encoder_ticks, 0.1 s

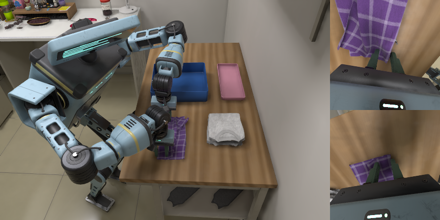R joints 122 31 -86 100 87 -93 -40, 527 -120 14, 1 0 -100, -94 -33 -1, 32. L joints 141 25 -108 112 -81 75 13, 453 75 14, 0 0 -100, -94 -33 0, 32. Torso joints 268. Base. Camera 871 -722 874, -34 66 -67, 91 42 -5
3437,2398,1071,3187,3037,994,1590,32,3651,2334,822,3327,1126,2898,2197,32,268,0,0,2048

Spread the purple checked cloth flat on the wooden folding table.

3436,2398,1070,3187,3035,996,1587,32,3648,2332,821,3323,1126,2897,2194,32,267,0,0,2048
